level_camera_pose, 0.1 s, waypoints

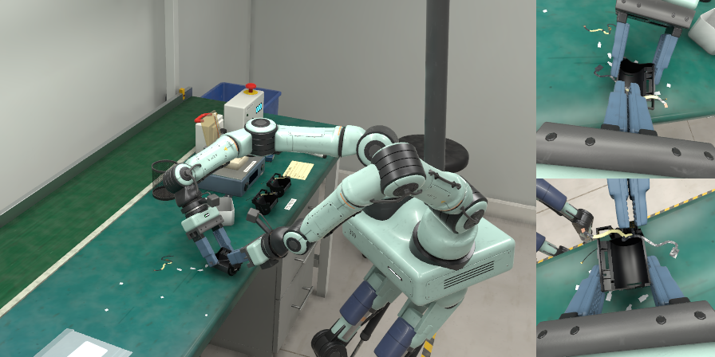R -81 981 1538, 50 76 -41, -57 -6 -82, 55. L -42 952 1492, -67 57 48, 58 0 81, 6. Camera 1774, 2 44 90, 100 -4 0
R480745635550576459443494418055 L489738623433557548558500581006

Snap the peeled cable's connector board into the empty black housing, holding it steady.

R480745635551576460443494418050 L489738623433557548558500581016
